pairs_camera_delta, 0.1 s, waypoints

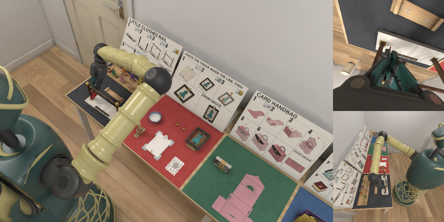R -405 -132 1522, -29 79 55, 80 51 -31, 3. Base. Camera 1310, 4 -57 -82

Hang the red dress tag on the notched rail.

position x=+0 y=+3 z=+4 rotation rx=-0.1 ry=+0.3 rz=+0.4 grip=-3 | base forward=+0 left=+0 turn_left=+0.0
